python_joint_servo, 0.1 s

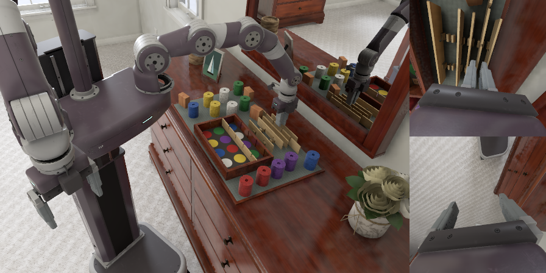R joints 16 -5 16 124 0 45 -16, 319 -262 361, 0 0 -100, 0 100 0, 94. L joints 56 76 2 62 0 40 -81, 348 622 72, 0 0 -100, 41 91 0, 13. Torso joints 950. Base. Camera 761 -384 877, -48 58 -65, 76 65 2
right.servo_j([0.282, -0.079, 0.273, 2.159, 0.000, 0.790, -0.282])
right.gripper.move(0.094)
left.servo_j([0.985, 1.324, 0.041, 1.074, -0.001, 0.699, -1.411])
left.gripper.move(0.013)
torso.move(0.950)
base.move(0.000, 0.000, 0.000)

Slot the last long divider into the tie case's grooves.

right.servo_j([0.281, -0.079, 0.273, 2.158, 0.000, 0.790, -0.281])
left.servo_j([0.984, 1.346, 0.041, 1.057, -0.001, 0.693, -1.411])
